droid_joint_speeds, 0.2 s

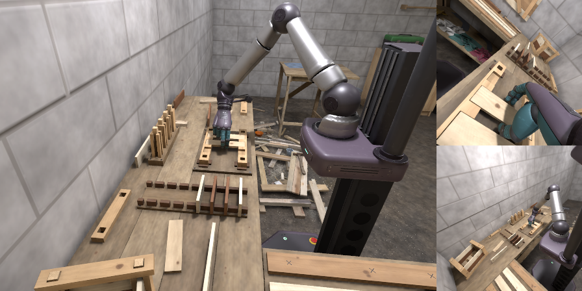R joints 49 52 20 95 19 58 -138, 431 -151 39, 1 2 -100, 0 100 2, 49, tips 15 14 124, 24 79 126, 6 78 125, -10 40 61, -22 40 55. Torso joints 718. Base. Camera 393 834 606, 6 -86 -51, -100 -9 3

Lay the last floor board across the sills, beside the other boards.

[0.00, 0.00, 0.00, 0.00, 0.00, 0.00, 0.00, 0.49, 0.000, 0.000, 0.000, 0.000, 0.000, 0.000, 0.000, 0.000, 0.000, 0.000, 0.000, 0.000, -0.004, 0.002, 0.010, 0.000, 0.000, 0.000, 0.00]
